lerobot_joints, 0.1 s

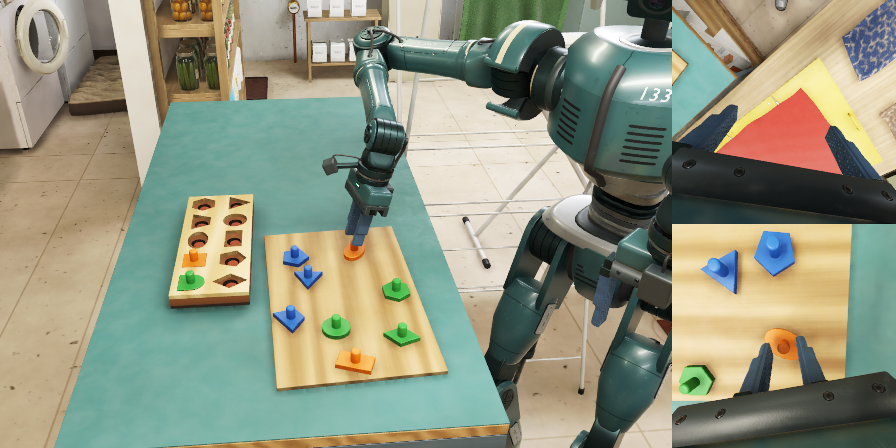R joints 75 80 -93 130 -119 75 80, 364 -339 52, 23 -12 -97, -42 -91 1, 30. L joints 103 50 -89 94 -80 101 -134, 479 254 240, 0 0 -100, 0 100 0, 110. Torso joints 444. Base. Camera 1133 421 755, -58 -62 -53, -73 69 0
{"right_j1.pos": 74.9, "right_j2.pos": 80.4, "right_j3.pos": -93.1, "right_j4.pos": 130.3, "right_j5.pos": -119.2, "right_j6.pos": 75.4, "right_j7.pos": 79.7, "right_grip.pos": 27, "left_j1.pos": 103.2, "left_j2.pos": 49.5, "left_j3.pos": -88.6, "left_j4.pos": 94.5, "left_j5.pos": -80.4, "left_j6.pos": 100.6, "left_j7.pos": -134.0, "left_grip.pos": 100, "t1.pos": 444.0, "forward.pos": 0.0, "left.pos": 0.0, "turn_left.pos": 0.0}

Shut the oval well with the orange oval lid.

{"right_j1.pos": 73.4, "right_j2.pos": 79.6, "right_j3.pos": -93.9, "right_j4.pos": 129.5, "right_j5.pos": -121.0, "right_j6.pos": 74.0, "right_j7.pos": 80.5, "right_grip.pos": 27, "left_j1.pos": 103.2, "left_j2.pos": 49.5, "left_j3.pos": -88.6, "left_j4.pos": 94.5, "left_j5.pos": -80.4, "left_j6.pos": 100.6, "left_j7.pos": -133.9, "left_grip.pos": 100, "t1.pos": 444.0, "forward.pos": 0.1, "left.pos": 0.0, "turn_left.pos": 0.0}
